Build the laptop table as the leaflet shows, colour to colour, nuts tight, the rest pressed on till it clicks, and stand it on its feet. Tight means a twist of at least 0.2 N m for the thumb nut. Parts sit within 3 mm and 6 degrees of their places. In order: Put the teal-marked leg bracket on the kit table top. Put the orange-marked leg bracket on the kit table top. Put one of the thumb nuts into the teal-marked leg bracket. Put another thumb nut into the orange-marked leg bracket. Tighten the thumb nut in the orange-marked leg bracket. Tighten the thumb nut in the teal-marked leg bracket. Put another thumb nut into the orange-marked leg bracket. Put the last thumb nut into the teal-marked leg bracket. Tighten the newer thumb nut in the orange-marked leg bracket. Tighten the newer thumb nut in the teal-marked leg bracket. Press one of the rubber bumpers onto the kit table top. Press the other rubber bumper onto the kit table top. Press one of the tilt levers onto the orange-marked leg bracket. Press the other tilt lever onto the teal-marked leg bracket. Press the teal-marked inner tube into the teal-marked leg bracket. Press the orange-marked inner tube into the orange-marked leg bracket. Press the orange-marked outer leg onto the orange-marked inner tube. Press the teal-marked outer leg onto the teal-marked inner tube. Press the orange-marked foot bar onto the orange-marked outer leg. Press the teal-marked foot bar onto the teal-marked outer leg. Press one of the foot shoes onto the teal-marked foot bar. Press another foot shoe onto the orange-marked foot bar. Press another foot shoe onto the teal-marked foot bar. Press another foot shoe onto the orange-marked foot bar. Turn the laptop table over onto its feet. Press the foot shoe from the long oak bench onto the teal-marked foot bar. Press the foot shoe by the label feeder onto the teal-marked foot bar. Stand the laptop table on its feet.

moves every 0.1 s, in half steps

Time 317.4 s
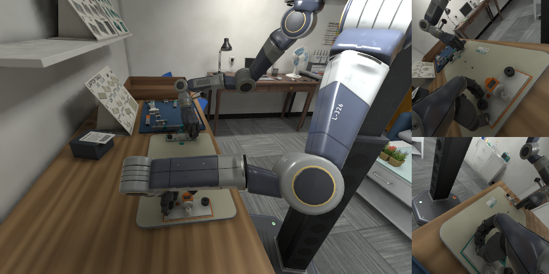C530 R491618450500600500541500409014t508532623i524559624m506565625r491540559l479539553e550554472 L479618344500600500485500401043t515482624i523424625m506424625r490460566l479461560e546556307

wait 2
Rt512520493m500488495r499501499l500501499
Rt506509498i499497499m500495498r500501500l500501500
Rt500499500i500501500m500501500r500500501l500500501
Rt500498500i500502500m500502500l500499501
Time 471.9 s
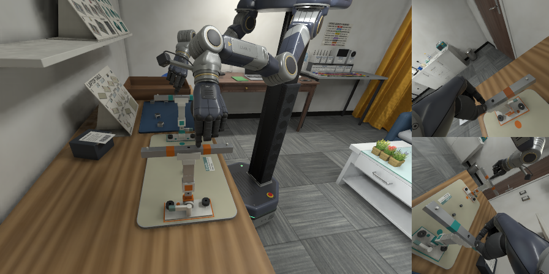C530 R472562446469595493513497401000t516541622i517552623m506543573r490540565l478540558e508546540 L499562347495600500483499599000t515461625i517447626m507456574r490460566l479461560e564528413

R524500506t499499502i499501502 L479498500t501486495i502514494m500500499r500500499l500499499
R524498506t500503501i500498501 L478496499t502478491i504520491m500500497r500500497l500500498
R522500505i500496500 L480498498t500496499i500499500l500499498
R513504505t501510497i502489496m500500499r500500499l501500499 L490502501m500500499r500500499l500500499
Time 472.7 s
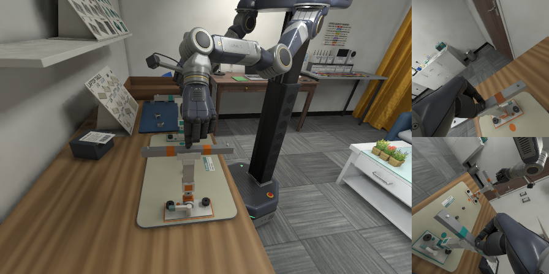C530 R478564447468595492513496401000t513542624i517550625m506544571r490540563l479539556e510549542 L493564346494600499483500599000t512457624i517450625m507456569r490459561l479460555e559523414

R498518503t506529486i506472485m500500497l501501498 L503514502t506473487i505526486m500500497l500500498
Rt505518493i503483493m500500497r500500497l500500498 L503514502m500500497r500499497l500500498
R498516503t505516494i503486494m500500497r500501498l500501498 Li505527486m500500497l500500498
R499510502t503507498i501495498m500500499l500501499 L503506502t506472487m500499498l500499498
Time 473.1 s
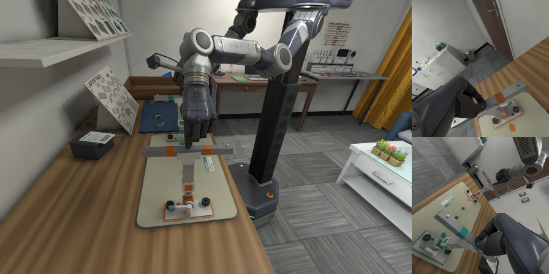C530 R478564447468594492513496401000t512542624i517550625m506544568r490540560l479540554e511549542 L493564346494600499483500599000t512457624i517450625m507456565r490459558l479459553e558523414

R501502503t503501500i500501500m500500501r500501501l500500501 L503498502t506473487r500499499
R501494503t503500500i500502500m500500503r500500502 L503492502t505481492i503520491m500500502r500500501l500500501
R501488503t502498500i500504501m500500505r500499504l500500503 L503484502t504495497i501505497m500501507l501503503
Rt501497500i499505500m500500506r500499505l500500503 Lt503505500i499495500m500501509r500500505l500501504
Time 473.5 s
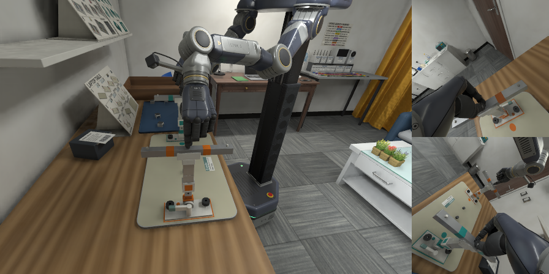C530 R478563447469595493513497401000t514540625i517553626m506544570r490541561l478540555e510548541 L493563346495600500483499599000t513458624i518449625m507456567r490459558l479460553e559523414

Rt501497500l500500503 Lt503506500i499494500m500501507r500501504l500501503
Lt502504501m500500504l500500502
Rr500500501l500500501 L503496504i499497500r500500502l500500502
Rr500500501l500500501 Lt500501500r500500502
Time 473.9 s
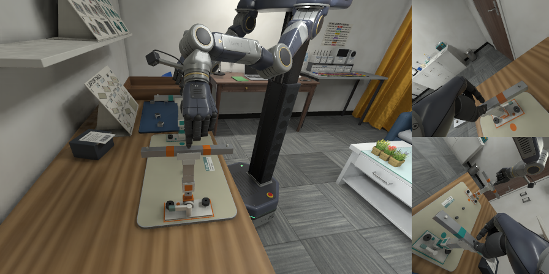C530 R478562447469595493513497401000t515537625i516557625m506544574r490540565l478540558e510548541 L493562346495600500483499599000t515463625i516444625m507457574r490459562l478461557e559523414

R501498503 Ll500500502
R500494504t500496500i500504500 L503494504t500504500i500496500r500500502
R498476515500506500500t500487500i499512500l501499501 L502472505500502500500t500513500i499488500
R497464530500516500500t500485500i499515500 L498448515498504499500t500515500i499485500r500500502l501500501
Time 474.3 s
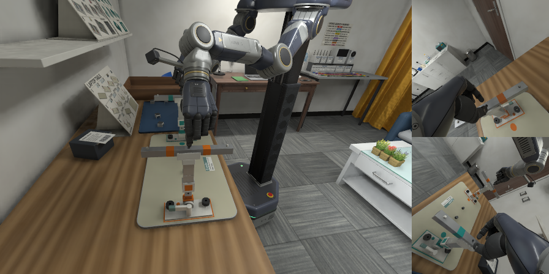C530 R478560448469595494511497401005t515533625i516561625m506544574r490540566l478540559e509548541 L493560346495600500484499599005t515468624i516439625m507456574r490459565l478461559e559523414

R491482566500532500500 L492442548499506497500t500511500i499489500r500501501e498494499
R485512601501548498500 L487450582499508497500e502510505
R484534612501554498500 L482466602501510498500
R483548609500552500500 L481482608501508498500
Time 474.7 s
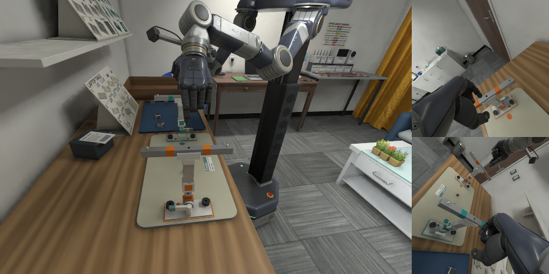C530 R475561467469595504479497402021t515522625i515572625m506544574r490540566l479539560e516556550 L490549361496600499490500599022t515479624i515428625m507456574r490460566l479461559e559525415

R483558605503550499500 L480494610501506498500
R483566600503548499500 L478502609501506498500
R484570599503544499500 L479510607501506498500
R486566591503540499500 L481516608501506498500
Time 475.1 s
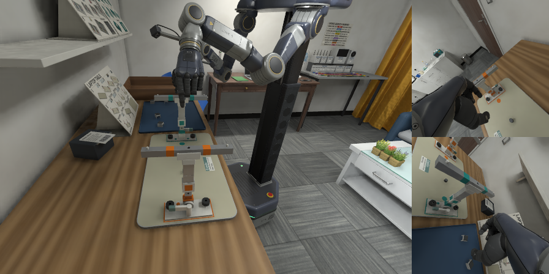C530 R471575490474595515445498416021t515521625i515572625m506544574r490540566l479539560e534565561 L485549384497600499494500600022t515479624i515428625m507456574r490460566l479461559e557532422

R492540555502526501500 L481520608501506498500e482516533
R498512520 L482522598501504498500e484512530
L489516558501502498500
L497506519
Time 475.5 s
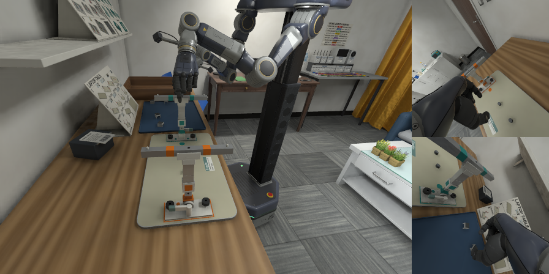C530 R470580497476595518436498423021t515521625i515572625m506544574r490540566l479539560e540567563 L482553403497600499498501600022t515479624i515428625m507456574r490460566l479461559e554535428

hold
hold
hold
hold
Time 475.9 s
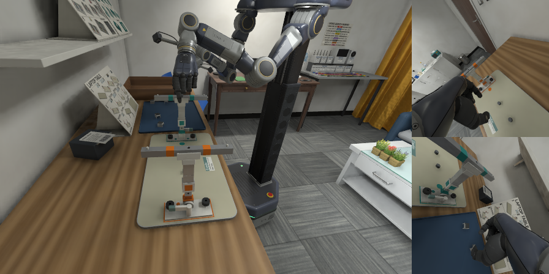C530 R470580497475595519436499423021t515521625i515572625m506544574r490540566l479539560e540567563 L481554404498600500498500600022t515479624i515428625m507456574r490460566l479461559e554535428

hold
R502500501 L503498499
hold
hold
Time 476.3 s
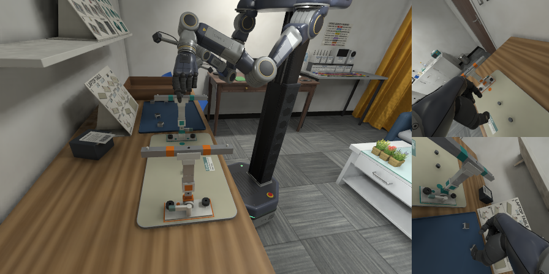C530 R469581497475595519436499423021t515521625i515572625m506544574r490540566l479539560e540567563 L481554404498600500498500600022t515479624i515428625m507456574r490460566l479461559e554535428

hold
B501497500
B503487499
B507472499
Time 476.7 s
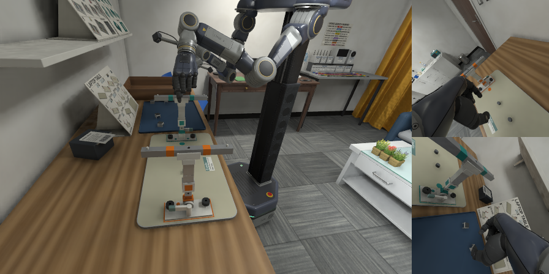C530 R469580497475595519436499423021t515521625i515572625m506544574r490540566l479539560e539567565 L481554404498600500498500600022t515479624i515428625m507456574r490460566l479461559e552535430

B510459498
B512451498
B513446497
B513446497
